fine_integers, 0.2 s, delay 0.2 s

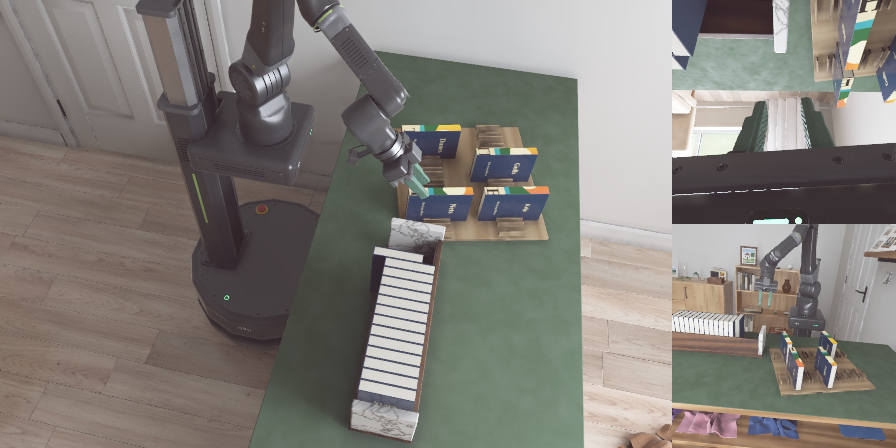R 515 -255 266, 61 3 -79, -11 99 -5, 33. Base. Camera 531 -1148 1281, -14 59 -80, 97 23 0
51523,-25544,26554,-1575,24743,-108,3278,0,0,0

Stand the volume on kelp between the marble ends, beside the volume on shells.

59430,-19317,25447,-2227,27421,-257,3278,17,-7,4
